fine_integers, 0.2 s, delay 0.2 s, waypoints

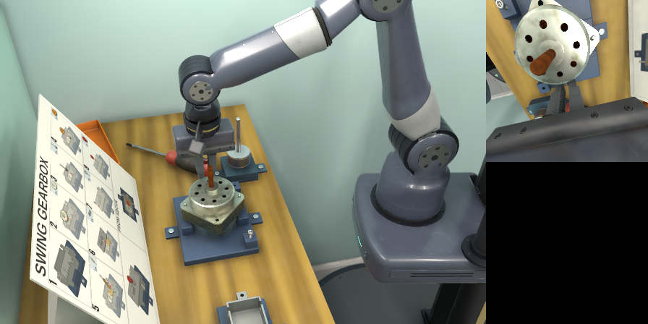R 503 66 84, 0 -1 -100, 97 24 0, 10. Base. Camera 417 885 791, 1 -77 -63, -100 0 -1
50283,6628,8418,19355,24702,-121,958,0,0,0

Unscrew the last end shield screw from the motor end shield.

50406,6703,8351,16129,27023,-135,1230,-6,13,2
